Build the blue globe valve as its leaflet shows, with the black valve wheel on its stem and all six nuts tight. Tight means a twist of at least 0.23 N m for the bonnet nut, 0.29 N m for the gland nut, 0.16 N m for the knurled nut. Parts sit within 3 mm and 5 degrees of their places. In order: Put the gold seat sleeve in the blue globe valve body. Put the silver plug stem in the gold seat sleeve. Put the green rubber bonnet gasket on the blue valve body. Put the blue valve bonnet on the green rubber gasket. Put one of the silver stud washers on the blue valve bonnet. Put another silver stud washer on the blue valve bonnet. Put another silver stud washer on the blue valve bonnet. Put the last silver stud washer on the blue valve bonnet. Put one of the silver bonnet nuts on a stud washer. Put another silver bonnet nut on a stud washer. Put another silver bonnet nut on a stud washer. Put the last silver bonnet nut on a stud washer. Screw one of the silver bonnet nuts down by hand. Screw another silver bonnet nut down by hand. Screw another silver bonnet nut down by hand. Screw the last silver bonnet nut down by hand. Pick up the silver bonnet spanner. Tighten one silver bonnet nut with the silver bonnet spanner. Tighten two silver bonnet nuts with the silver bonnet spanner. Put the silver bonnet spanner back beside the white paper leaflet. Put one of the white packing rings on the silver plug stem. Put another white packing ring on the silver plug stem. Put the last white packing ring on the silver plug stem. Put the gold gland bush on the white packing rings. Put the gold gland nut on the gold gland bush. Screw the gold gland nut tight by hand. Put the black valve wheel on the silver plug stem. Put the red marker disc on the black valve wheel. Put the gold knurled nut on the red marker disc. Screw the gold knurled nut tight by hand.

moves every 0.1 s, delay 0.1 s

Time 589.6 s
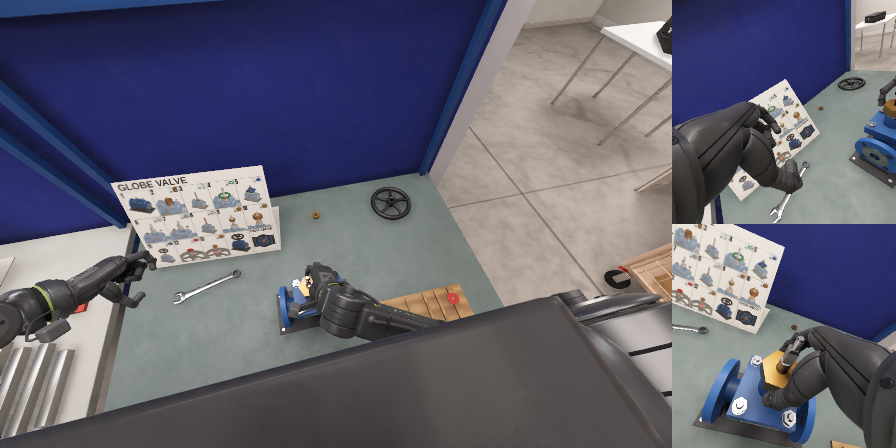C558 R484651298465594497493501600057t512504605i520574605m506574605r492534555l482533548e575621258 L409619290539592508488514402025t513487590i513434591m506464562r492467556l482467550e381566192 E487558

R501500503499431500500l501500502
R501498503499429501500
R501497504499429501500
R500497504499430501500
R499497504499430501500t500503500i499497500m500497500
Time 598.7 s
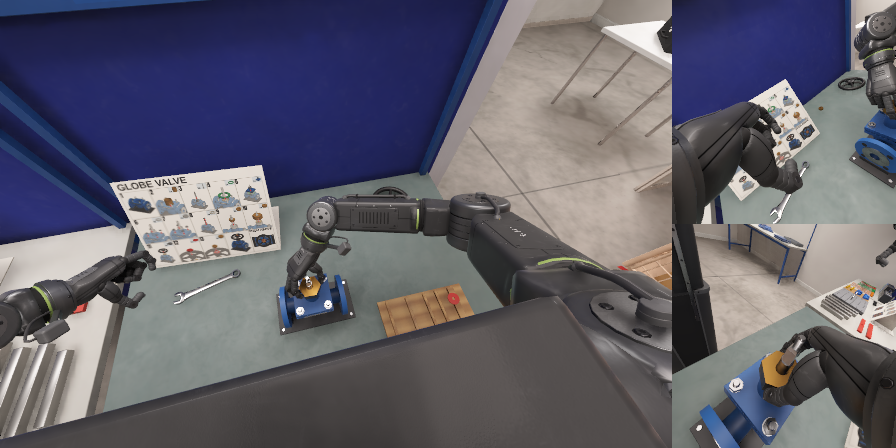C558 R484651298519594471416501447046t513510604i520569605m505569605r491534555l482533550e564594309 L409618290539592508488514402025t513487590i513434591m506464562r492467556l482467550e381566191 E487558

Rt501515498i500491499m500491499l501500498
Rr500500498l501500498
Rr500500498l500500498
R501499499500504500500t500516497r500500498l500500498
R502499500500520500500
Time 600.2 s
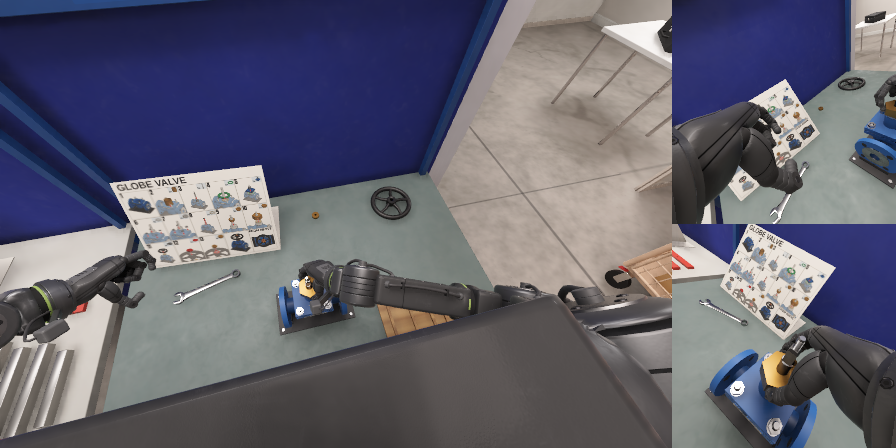C558 R484651298468593485462502593044t512511604i520567605m505568605r492536547l482535543e583613273 L409618290539592508488514402025t513487590i513434591m506464562r492467556l482467550e381566191 E487558

R502499498501533500500t502512499i499494500m500494499e469518448
R502500498501517499500t500504500i500498500m500498500
Rt499500500i500501500m500501500
Rt500499500i500501500m500501500
Rt500498500i500502500m500502500
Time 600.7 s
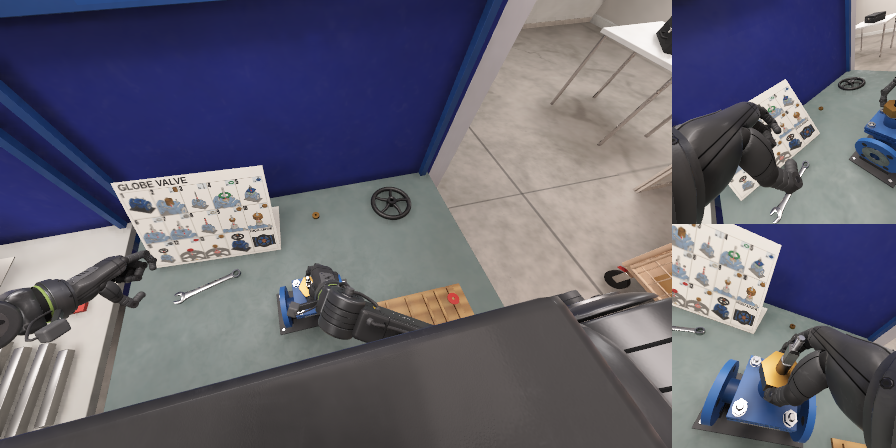C558 R484652298465594500501501600047t512510604i520569606m505570606r492536547l482535543e573622253 L409619290539592508488514402025t513487590i513434591m506464562r492467556l482467550e381566192 E487558

R502500499500500500500t500498500i500502500m500502500
Rt500495500i500505500m500505500r500500501l500500501
Rm500503500r500499503
Rt500497500r500498506l501498504
Rr500500504l501497504
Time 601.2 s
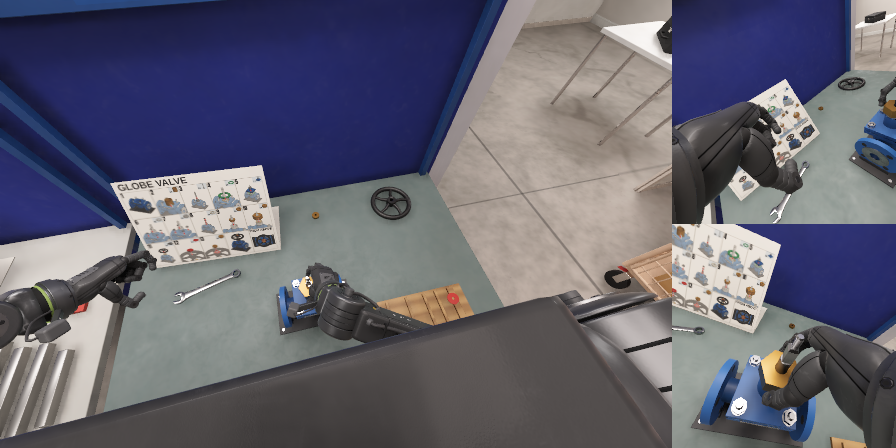C558 R484652298465594500501501600057t512505605i520574606m505574606r492535549l481535544e572622253 L409619290539592508488514402025t513487590i513434591m506464562r492467556l482467550e381566192 E487558

R501499500500496500500r500500502l500499504
R500499501500478500500r500500502l500500503
R500500502500456500500
R500500502500439500500
R501499503499431500500r500500502l500500501
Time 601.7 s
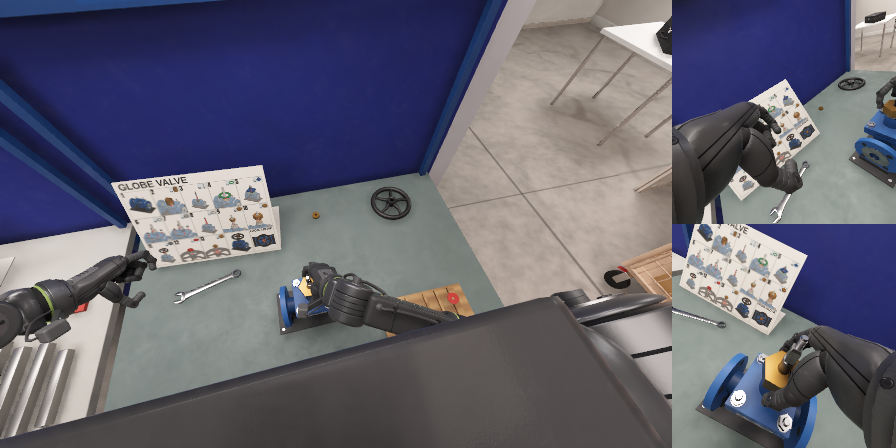C558 R484652298468594489469501595058t512504605i520574606m505574606r492534553l482533549e578620260 L409618290539592508488514402025t513487590i513434591m506464562r492467556l482467550e381566192 E487558

R501499503499429501500
R501498504499429501500
R500497504499430501500r500499501
R499496504499430501500t500503500i500498500m500497500
R498496502499431501500t500505500i500493500m500495500
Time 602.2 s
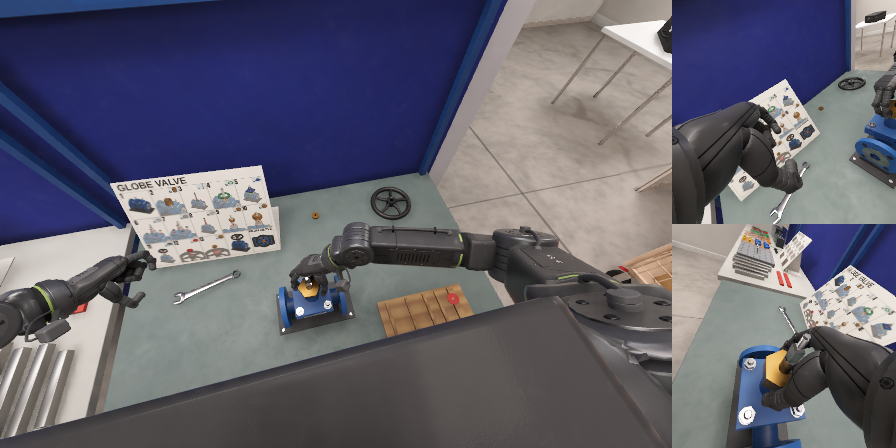C558 R484653297496594467402502518058t512504605i520574606m505574606r492534555l482533550e583601295 L409618290539592508488514402025t513487590i513434591m506464562r492467556l482467550e381566191 E487558

R498496500498435501500t500505500i500491500m500495500
R498496499498453501500t500505500i500496500m500495500
R499497499499473500500t500504500i500501500m500499500
R501498499500489500500t500502500i499499500m500499499
R502499499500500500500t500508500i499496500m500496499r500500499l501500499
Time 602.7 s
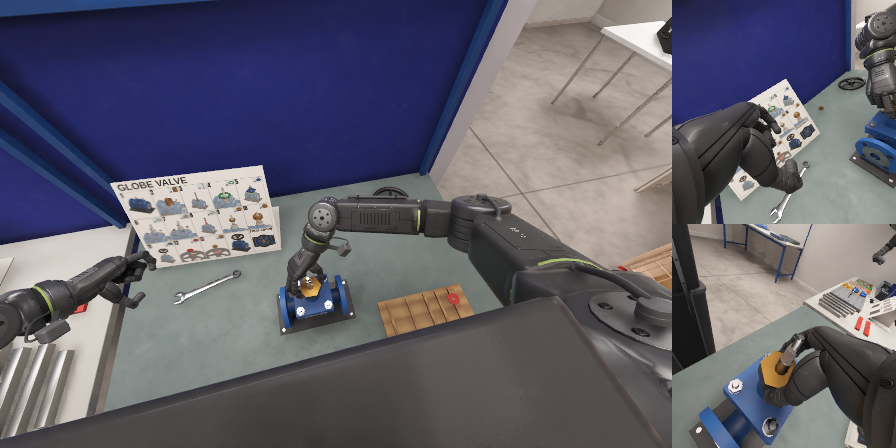C558 R484652298519594471415501448048t513509605i520569606m505569606r492533556l482533550e565595308 L410619290539592508488514402025t513487590i513434591m506464562r492467556l482467550e382566191 E487558

R502499499500519500500t500513498i499493499m500493498r500500497l501500498
R503500500500539500500t501515498i500492499m500492498
R504500500500556500500t501516498i499492499m500491499r500500497l500500498
R505500500500565501500t502516498i499492499l500500498
R505500498500569501500r500500498
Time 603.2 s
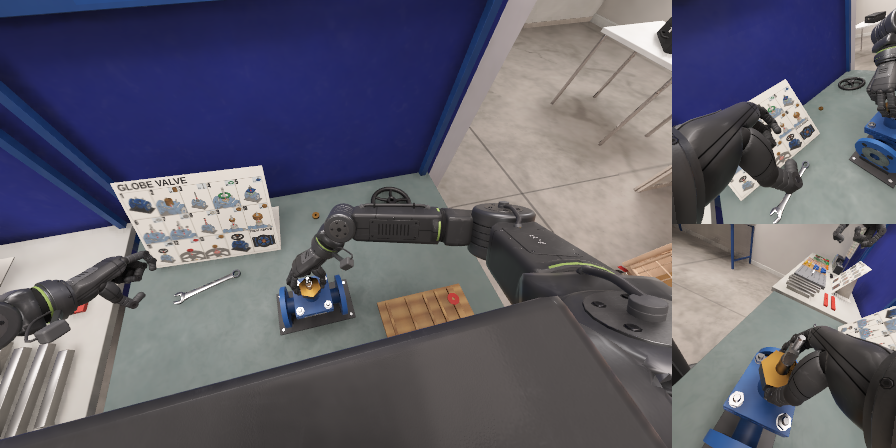C558 R484652298505594466400502492045t512510604i520567605m506568605r492533552l482533547e574596305 L409619290539592508488514402025t513487590i513434591m506464562r492467556l482467550e381566191 E487558

R505500497500570502500m499491498r500500498l501501498
R504500496500571502500
R503499497500572502500r500500498l500500498
R503499497501572501500
R503499497501568500500
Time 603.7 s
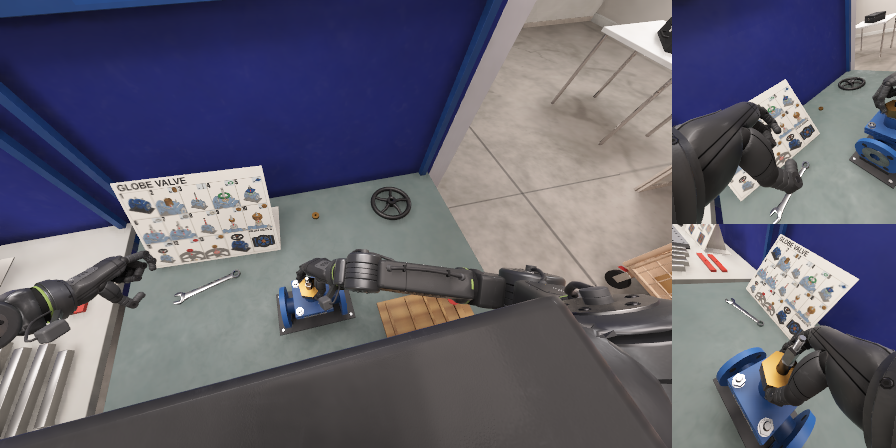C558 R484652298472593479444502582044t512511604i520567605m505568605r492533550l482534545e585609279 L409618290539592508488514402025t513487590i513434591m506464562r492467556l482467550e381566191 E487558

R503499497501552500500t503516498r500501499l500501499e461531431
R502499497501533500500t502512499i499494500m500493499e469519449
R502499498501516500500t501504500i500498500m500498500r499500500l501500500
Rt500499500i500501500m500501500r500499501l500499501
Rt500499500
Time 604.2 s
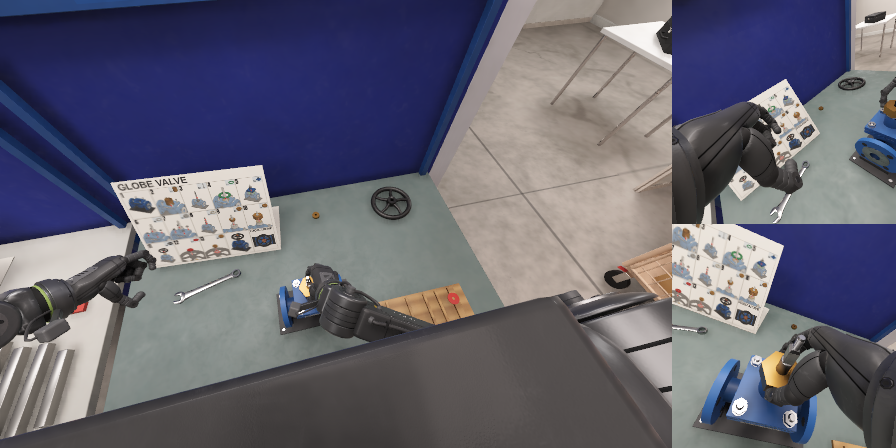C558 R484652298464593499500501600046t512510605i520568606m505569606r492534549l482534544e573622253 L409618290539592508488514402025t513487590i513434591m506464562r492467556l482467550e381566192 E487558

R502500499500501499500t500498500i500502500m500501500
Rt500498500i500502500m500502500
Rt500495500i500505500m500505500r500500501l500500501
Rt501496500r500500502l500500503
Rm500502500r500501504
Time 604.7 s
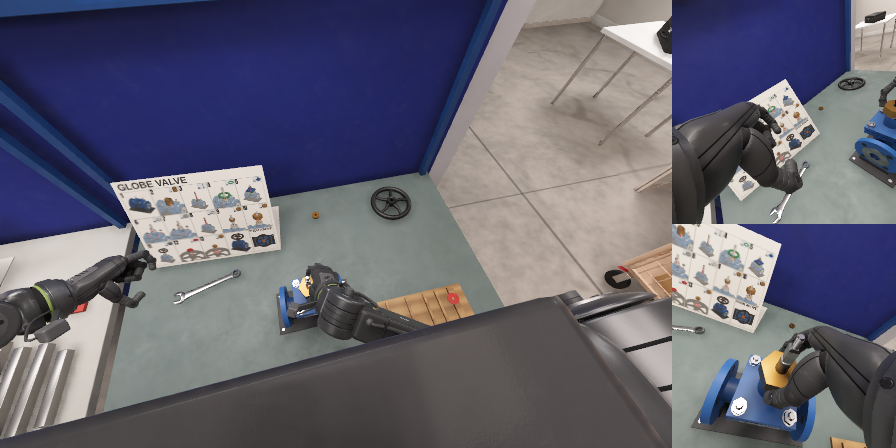C558 R484652298465594499501501600055t512506605i520573606m505573606r492533550l482533545e572622252 L409618290539592508488514402025t513487590i513434591m506464562r492467556l482467550e381566192 E487558

Rl500500503
R501499500500496500500r499500503l501499502
R500500501500478500500r499500502l500500502
R500500501500456500500
R500500502500439500500l500500501
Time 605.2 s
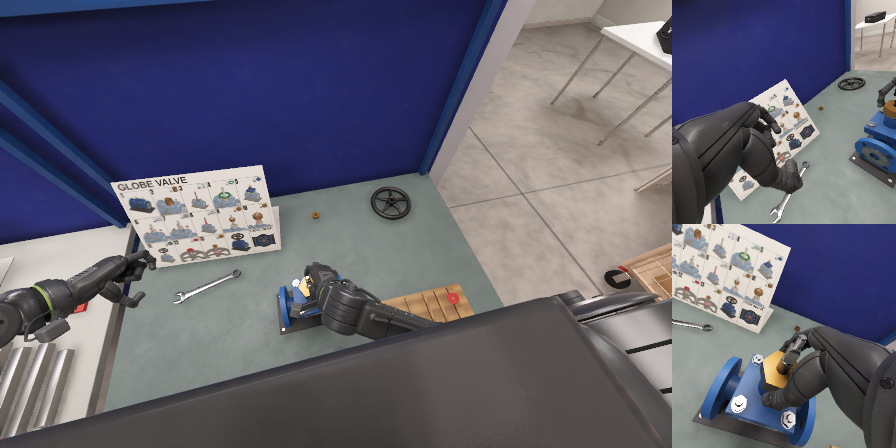C558 R484652298466594494486501599058t513504605i520575606m505574606r491533555l482533549e574622255 L409618290539592508488514402025t513487590i513434591m506464562r492467556l482467550e381566192 E487558

R501499503499432501500r500500501e535456586
R501498503499429501500
R501498504499429501500
R500497504499429501500e481455574
R499497504499430501500t500502500i500498500m500497500
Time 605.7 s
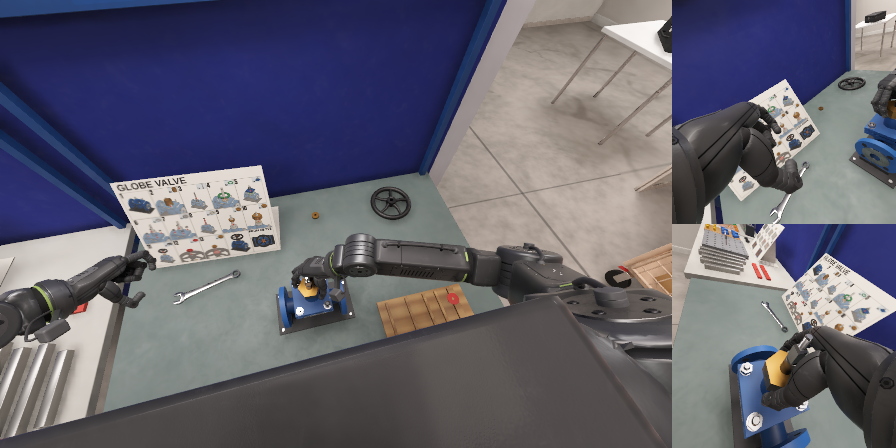C558 R483653297489594468408502538058t513504605i520575606m505574606r491534556l482533550e584605288 L409618290539592508488514402025t513487590i513434591m506464562r492467556l482467550e381566191 E487558

R498496502498431501500t500505500i500492500m500495500
R498496500498435501500i500494500m500495500
R498495499498453501500t500504500i500496500m500495500
R499497499499473501500t500504500i499500500m501500500
R501498499t500499500m501499500
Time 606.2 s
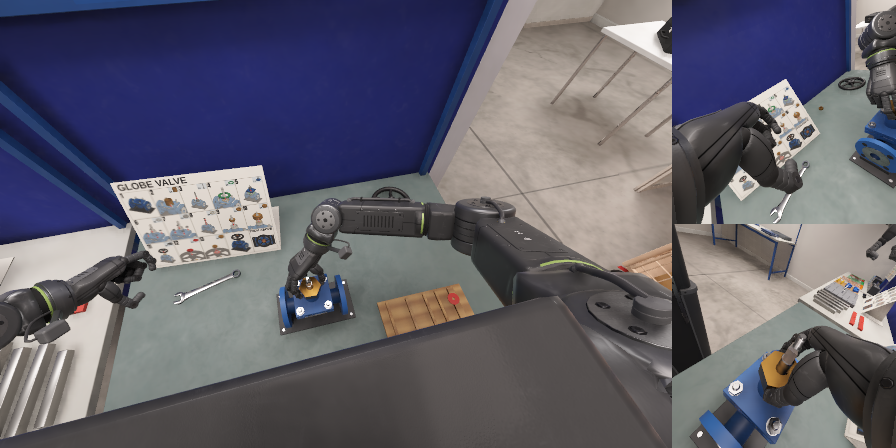C558 R484652298518594470413501451048t513509605i520569606m505569606r491534556l482533550e567595307 L409619290539592508488514402025t513487590i513434591m506464562r492467556l482467550e382566191 E487558

Rt500506500i499497500m500497499r500500499
Rt500512499i500494499m500494498r500500498l501500498
Rt501516498i500492499m500492498r500500497
Rt501514498l501500498
Rt501515498i499492500m500491499r500500498l501500498
Ri499492499r500500498
R501499499500503500500r500500498l500500498
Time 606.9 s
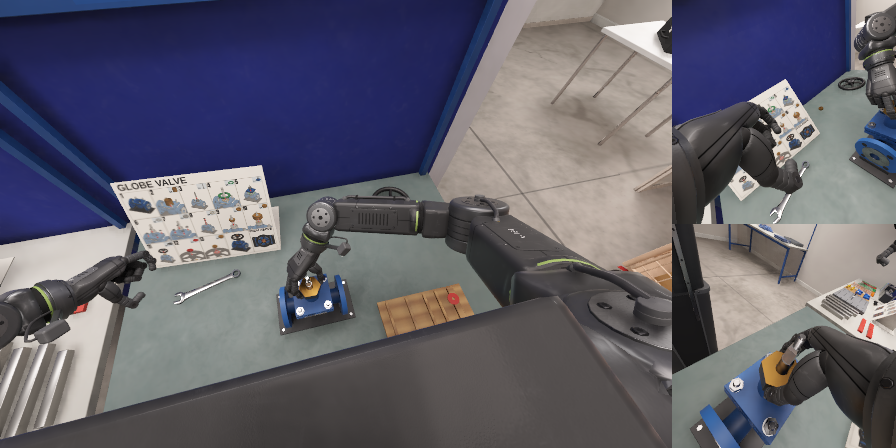C558 R484652298519594471415501447045t513511605i520568605m506568605r492533552l483533547e564595308 L409618290539592508488514402025t513487590i513434591m506464562r492467556l482467550e381566191 E487558

R502499500500519500500r500500498l500500498
R503500500500538500500
R505500500500556500500t501516497r500500498l500501498
R505500500500565500500
R505500498500570501500
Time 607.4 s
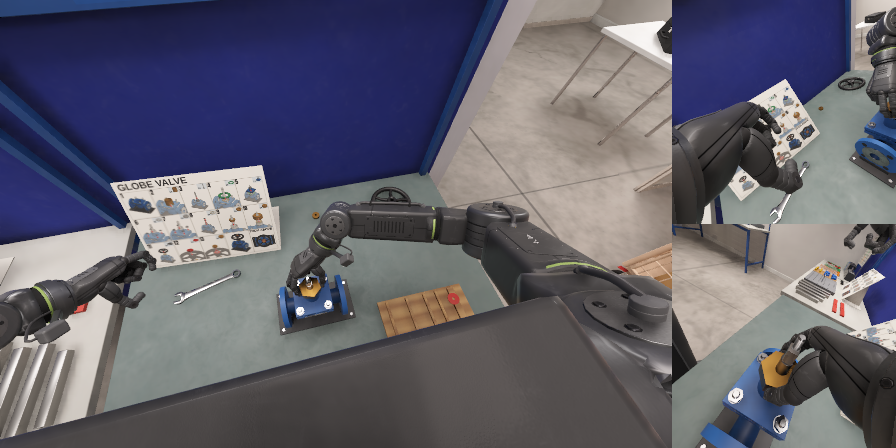C558 R484652298508594466402502482044t513510605i520567605m506568605r492533550l482533545e574596304 L409618290539592508488514402025t513487590i513434591m506464562r492467556l482467550e381566191 E487558

R504500497500571501500t501515498m499491498r500501499l500501499
R504499497500571502500
R504499497501572502500
R503500497501571501500t504515498r500501499l500501499
R503499497501567500500
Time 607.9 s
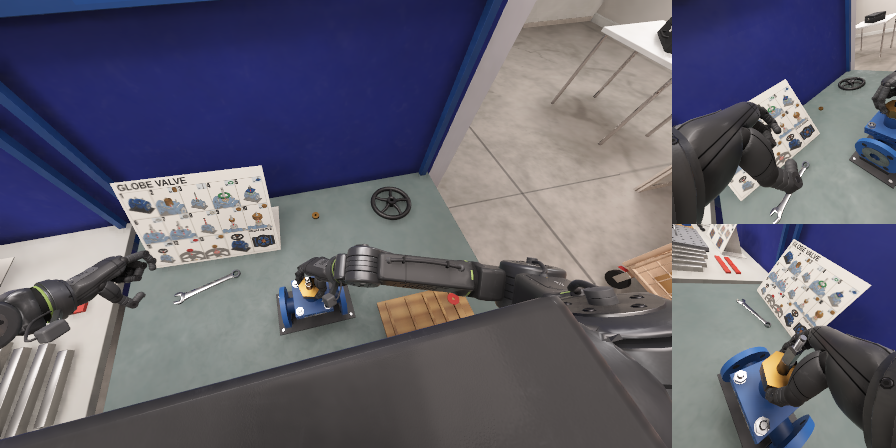C558 R484652298474594476435502576044t511511604i520567605m505568605r492534548l482534543e585610279 L409618290539592508488514402025t513487590i513434591m506464562r492467556l482467550e381566191 E487558

R503499497501552500500e460530431
R502499498501533500500t502511499i499494500m500493499r500501500e468518448
R502499498500517499500t500504500i500498500m500498500r499500500
R502499499500507499500t500499500i500501500m500501500r500499500
Rt500499500m500501500r500499500
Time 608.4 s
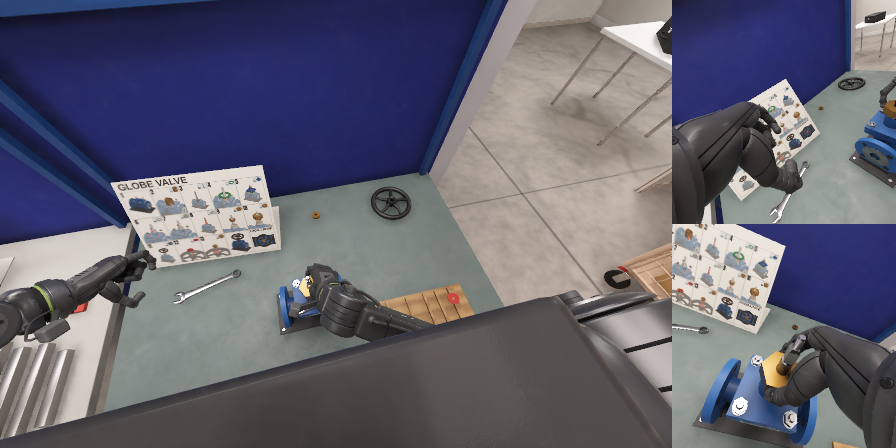C558 R484652298464593499499501600045t512510604i520568605m505569606r492535547l482535542e573622252 L409618290539592508488514402025t513487590i513434591m506464562r492467556l482467550e381566192 E487558

R502500499t500498500i500502500m500501500
Rt500498500i500502500m500502500
Rt500495500i500505500m500505500r500500501l500500501
Rr500501504l500499503
Rt501497500m500502500r500499504l501497504
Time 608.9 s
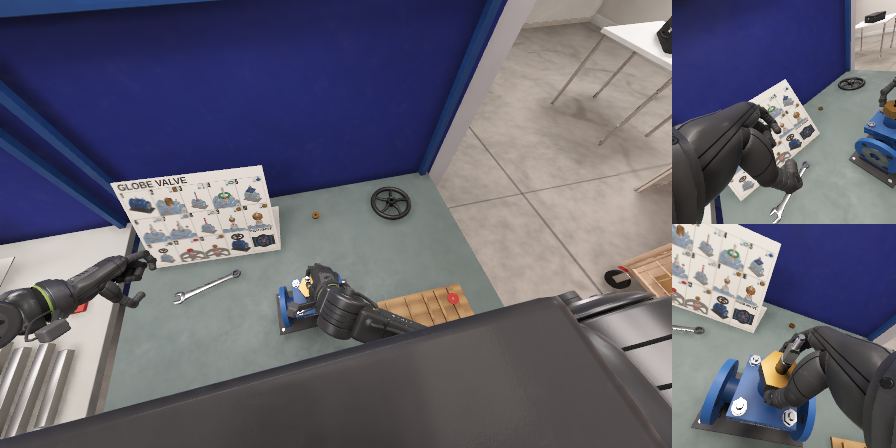C558 R484652298465594499501501600053t512507604i520572605m505572606r492534547l482535543e571622251 L409618290539592508488514402025t513487590i513434591m506464562r492467556l482467550e381566192 E487558

Rr500499503l500499503
R501500500500496500500t501500500r500498503l501498503
R501500501500478500500r500500502
R501500502500456500500r500500502l501499502
R501499503500439501500e543467575
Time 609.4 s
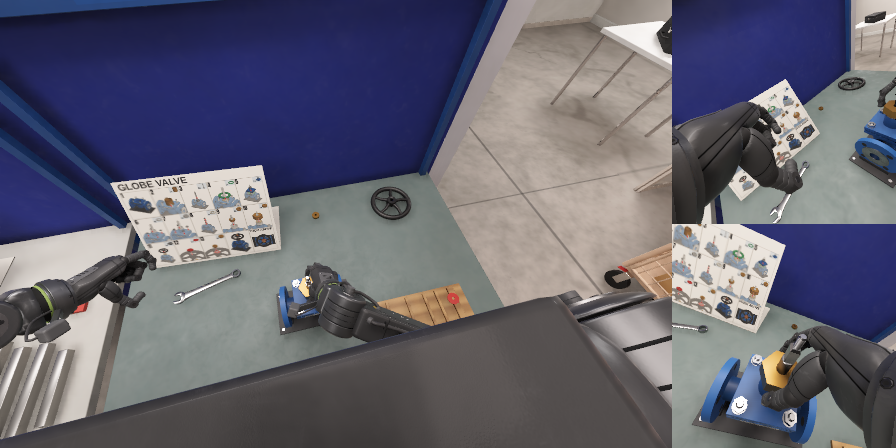C558 R484652298465594497493501600058t513504604i520574605m505574606r492533553l482532548e573622253 L409618290539592508488514402025t513487590i513434591m506464562r492467556l482467550e381566192 E487558

R501499503500431501500r500500501
R501498503499429501500r500500501l500501501
R501498504499429500500
R500497504499430500500r500501501
R499497503499430501500t500504500i500497500m500497500e464468559
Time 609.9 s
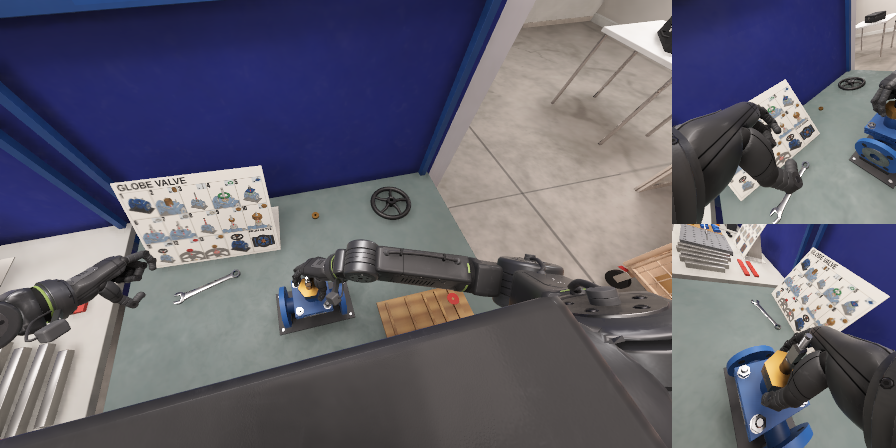C558 R483653297485594470412502548058t513504604i520575605m505574606r492533555l482533549e584605288 L409618290539592508488514402025t513487590i513434591m506464562r492467556l482467550e380566191 E487558

R498496502498431501500t500506500i500495500m500495500
R497496500498435501500i500495500m500495500
R498496499498453501500t500505500i500495500m500495500
R499497498499473501500t500505500i500495500m500500499
Rt500505500i500498500m500498499
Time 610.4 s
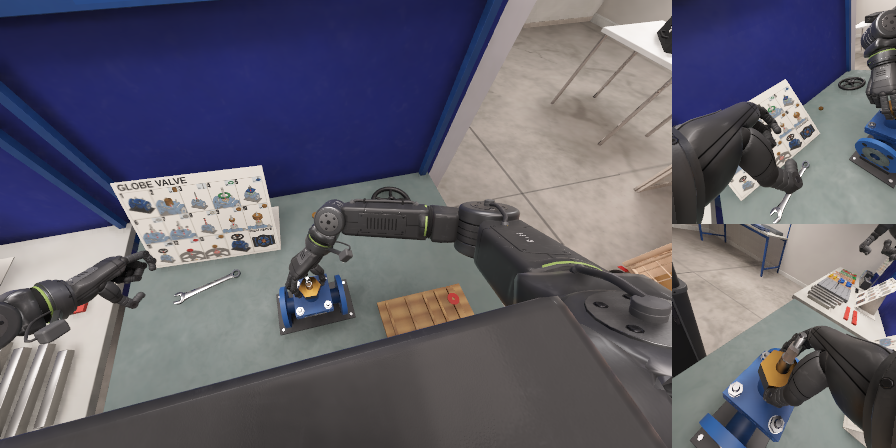C558 R484652298517594470411502455048t513509604i520570605m505570606r492534555l482533550e567596307 L409618290539592508488514402025t513487590i513434591m506464562r492467556l482467550e381566191 E487558

R502498499500499500500t500512499i499497500m500496499r500500498l500500498
R502499500500518500500t500517498i499495500m500493499
R503499500500538500500t500515498i499494499r500500497
R504500500500556500500t501516498i499492499m500492499l501500498
R504500500500565500500r500500498
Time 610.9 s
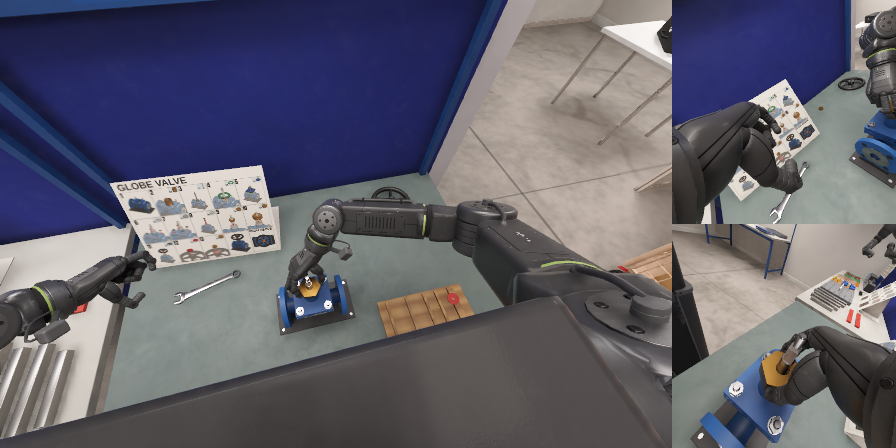C558 R484652298514594468407502464045t513511605i520568605m505569605r492534553l482533548e569596306 L409618290539592508488514402025t513487590i513434591m506464562r492467556l482467550e381566191 E487558

R504499499500570501500r500500498l501500498
R504499497500571502500r500500498l500500498
R503499497500571502500
R503499497500572501500m500491498r500500498l500500498
R503499497501571501500
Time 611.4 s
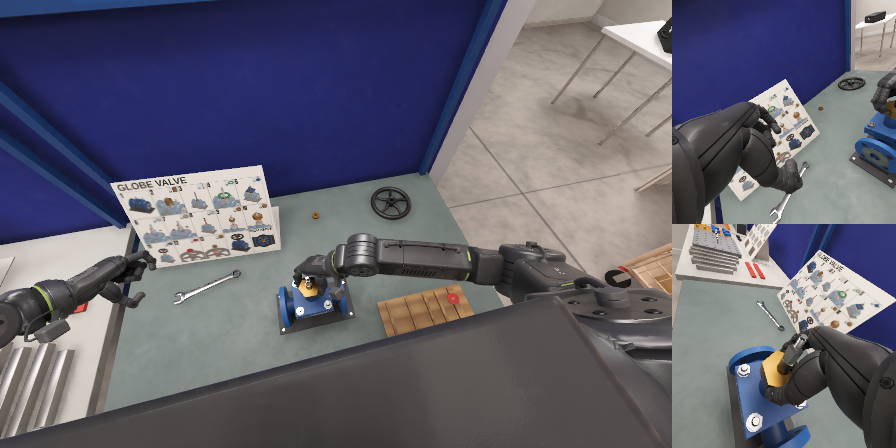C558 R484652298480594471421502561044t511512605i520568605m505569605r492534550l483533545e586606285 L409618290539592508488514402025t513487590i513434591m506464562r492467556l482467550e381566191 E487558

R503499497501567501500
R503499498501551500500t504516497r499501499l500501499e460529429
R503499498501533499500t503512499i499495500m500494499l500501500e467518446
R502499499501517499500t501504500i500498500m500498500r501500500
Rt499500500i500501500m500501500r501499501l500499500
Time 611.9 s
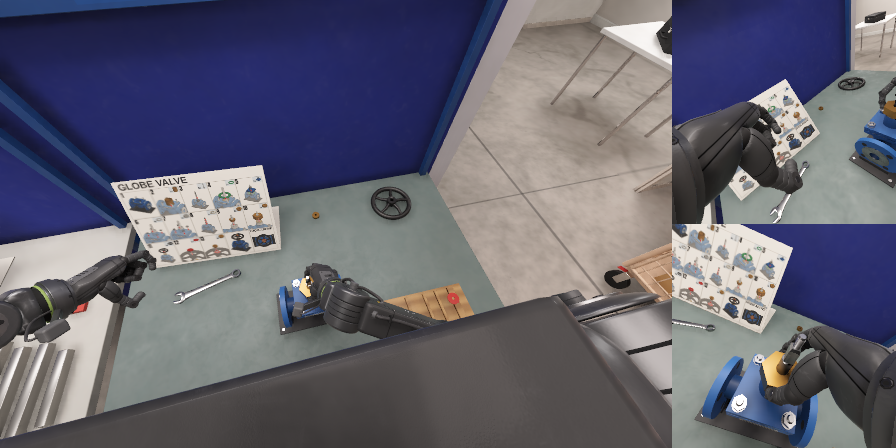C558 R484652298464593497495502600045t512511605i520568605m505569605r492534548l482534543e574622254 L409618290539592508488514402025t513487590i513434591m506464562r492467556l482467550e381566192 E487558

Rt499499500i500501500m500501500l500499500
R502500499t500499500i500502500m500502500
Rt500498500i500502500m500503500
Rt500495500i500505500m500505500r500500501l500500501
Rm500503500r499500503l500500503
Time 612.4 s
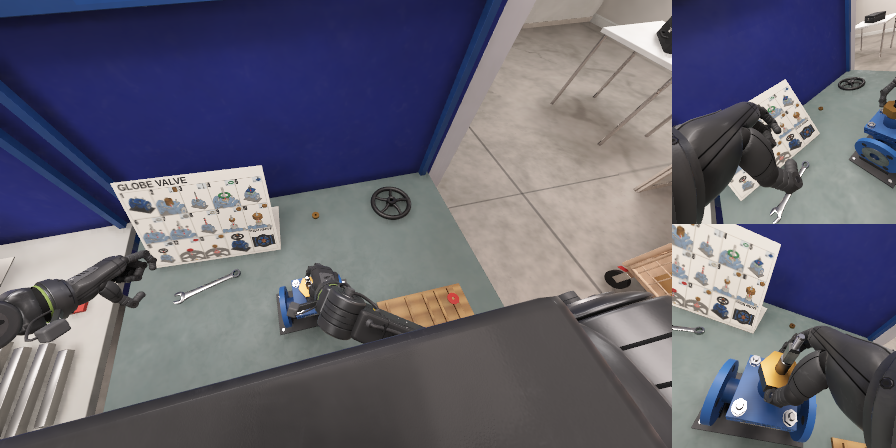C558 R484652298465593500501501600050t511509605i520571606m505572605r493533549l482533544e571623250 L409618290539592508488514402025t513487590i513434591m506464562r492467556l482467550e381566192 E487558

Rt501497500i500502500m500501500l501499503
Rl500500504
R501499500500496500500r500500502
R501500501500478500500l500500502
R500500502500456500500r500500502
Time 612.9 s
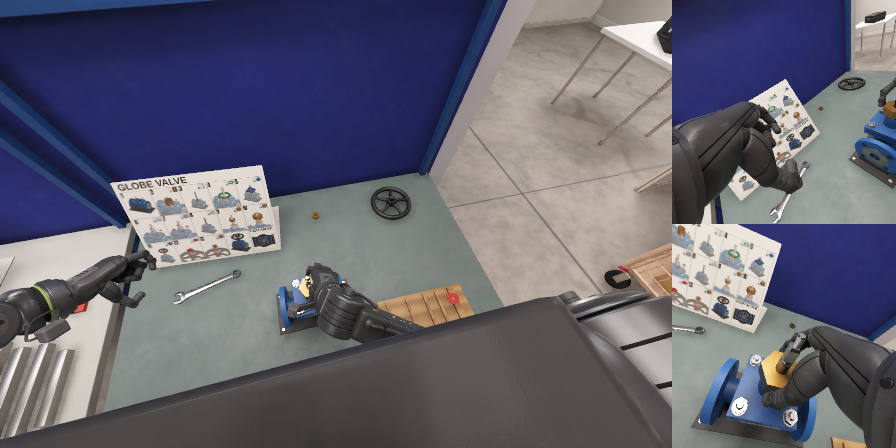C558 R484652298465594499500501600057t512504605i520574606m506574605r492533552l482533548e571622250 L409618290539592508488514402025t513487590i513434591m506464562r492467556l482467550e381566192 E487558

R501500502500439500500l500500501e543468576
R501499503500431500500r500500502
R502499503499429500500
R501498504499429501500
R500497504498430501500
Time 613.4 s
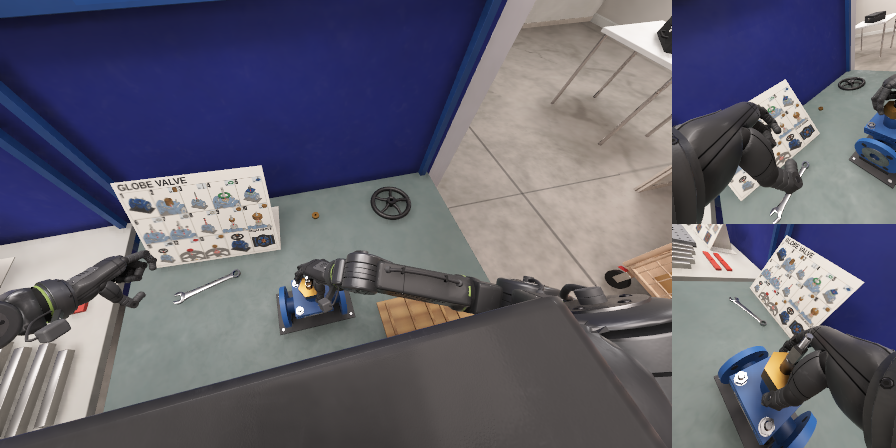C558 R483653297479594474425501566057t512504605i520574606m505574605r492533555l482533550e584610280 L409618290539592508488514402025t513487590i513434591m506464562r492467556l482467550e380566192 E487558

R499496504498430501500t500501500i500498500m500497500e464468560
R498496502499431501500t500507500i500496500m500495500
R497495500499435502500t500509500m500495500
R498496499499453501500t500503500i500496500m500495500
R499497499499473501500t500498500i500495500m500499500
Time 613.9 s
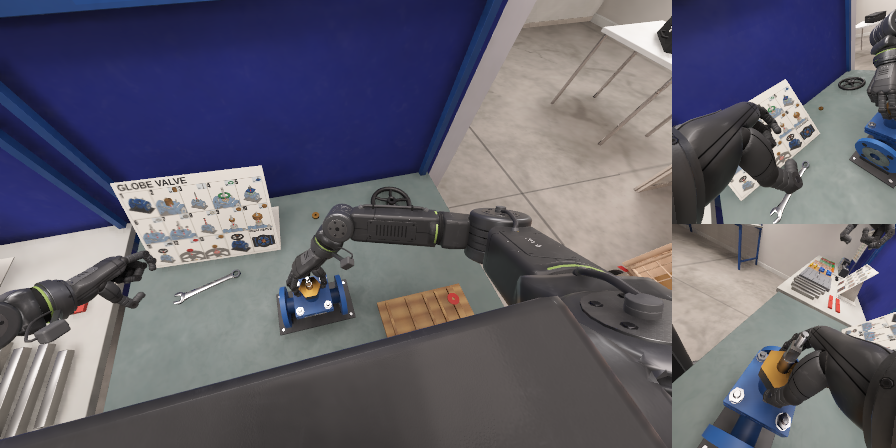C558 R484653298513594469405502468049t512509605i520571606m505571605r492533555l482533550e571597304 L409618290539592508488514402025t513487590i513434591m506464562r492467556l482467550e381566191 E487558

R501498499499489500500
Rt500504500i499500500m500498500
Rt501510499i499497499m500495499r500501498l501501499
Rt501515498i499494499m500492498r500500497l501500498
Rt501514498i500493499m500492498l501500498
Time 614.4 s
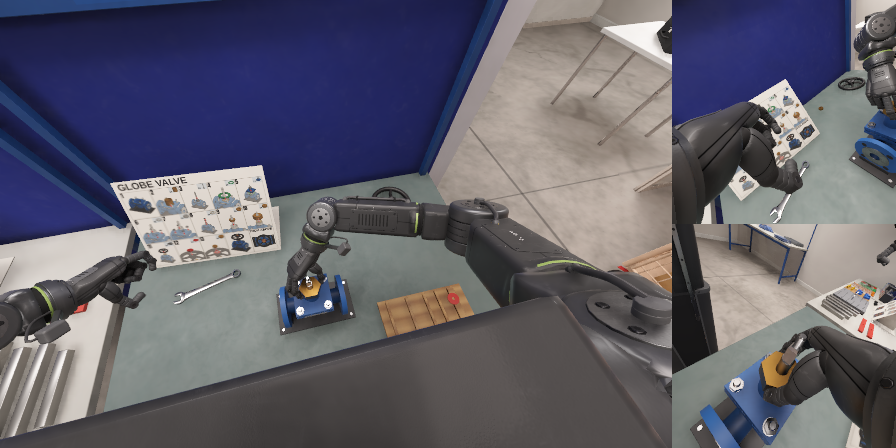C558 R484652298519594471415501447046t513510605i520569605m505569606r492534555l482533549e564596307 L409618290539592508488514402025t513487590i513434591m506464562r492467556l482467550e381566191 E487558

Rt501515498i499491499m500490498r500500498l500500498
Rr500500498l500500498
R501499499500503500500t500515498r500500498l500500498
R502499500500519500500r500500498
R503500500500539500500r500500498l500501498
R504500501500556500500
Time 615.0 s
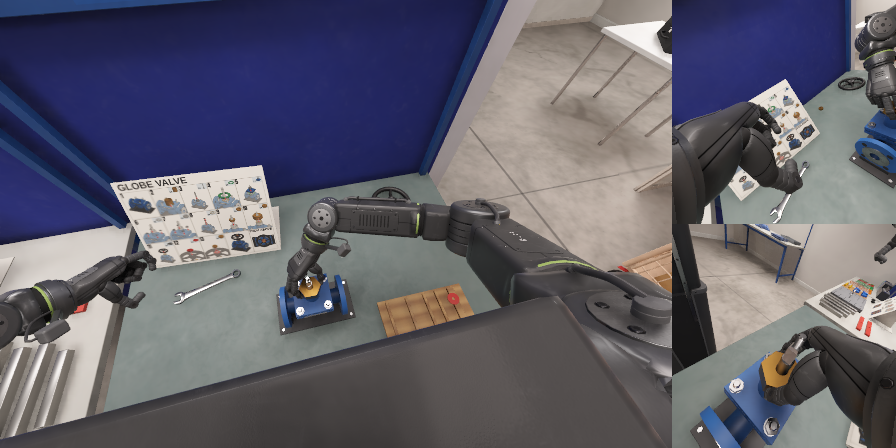C558 R484652298518594470412501452044t512510605i520567605m506568605r492533551l482533546e566597307 L409618290539592508488514402025t513487590i513434591m506464562r492467556l482467550e381566191 E487558

R505500500500565500500r500501498l500501498
R505500499500569501500
R505500497500571502500
R504500497501572502500
R504500497501572501500t502515498r499501499l500501499
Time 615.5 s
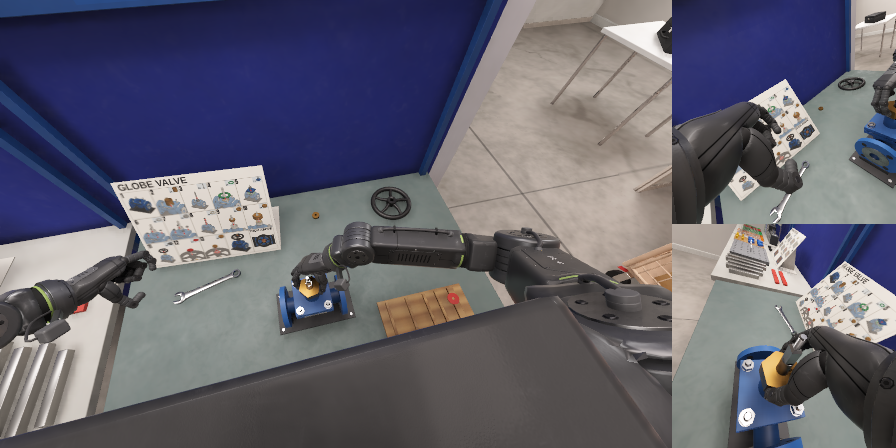C558 R484652298487594468410502543044t511511605i520567605m506568605r492534548l482534543e585603291 L409618290539592508488514402025t513487590i513434591m506464562r492467556l482467550e381566192 E487558

R504499497501571501500
R503499497501567501500
R503499497501552500500e460528429
R503499497501534500500t502512499i500495500m499493499r500501500e467517447
R503500498501517499500t501504500i500498500m500497500
